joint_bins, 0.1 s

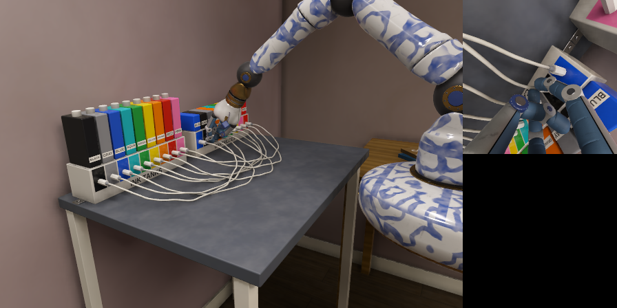R joints 15 46 17 88 -27 15 15, 727 -27 59, 57 2 -82, 82 4 57, 16, tips 0 28 100, 9 -5 145, -9 -5 145. Torso joints 531. Base. Camera 36 803 352, 57 -76 -31, -81 -59 -4

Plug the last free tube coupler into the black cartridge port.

128 125 126 133 128 125 129 18 128 128 129 127 131 127 128 131 128 128 128 128 128
